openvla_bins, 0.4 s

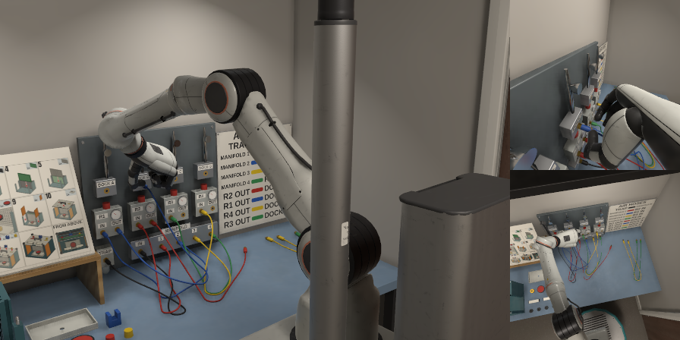R -314 48 1538, -29 73 62, 82 -15 55, 11, tips 25 44 155, 25 90 156, 9 61 105, -14 57 94, -31 55 85. Base. Camera 689, -1 -97 -25

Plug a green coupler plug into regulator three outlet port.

184 122 141 128 130 128 20 128 128 128 128 128 128 128 128 128 128 128 128 128 128 128 128 128 128
